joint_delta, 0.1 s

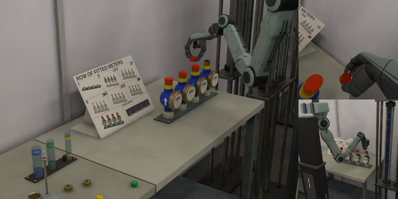R joints 32 14 118 25 -89 -25, 598 -195 226, 20 1 -98, 98 4 20, 31, tips 20 30 148, 32 80 150, 8 79 150, -14 51 68. Torso joints 736. Base. Camera -606 1950 941, 53 -76 -37, -82 -57 0

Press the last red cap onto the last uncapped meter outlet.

R559503542529439493485t503536487i497482494m499483493r500499500 B500500500
